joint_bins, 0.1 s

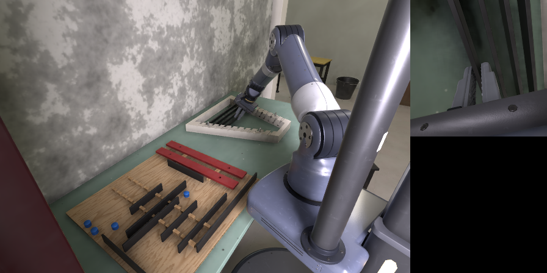R joints 30 69 59 31 39 19, 650 -261 34, 41 14 -90, 85 29 43, 12. Torso joints 529. Base. Camera -171 535 615, 70 -49 -53, -59 -81 -3

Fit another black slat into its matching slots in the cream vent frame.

128 126 130 128 128 128 46 128 128 128 128
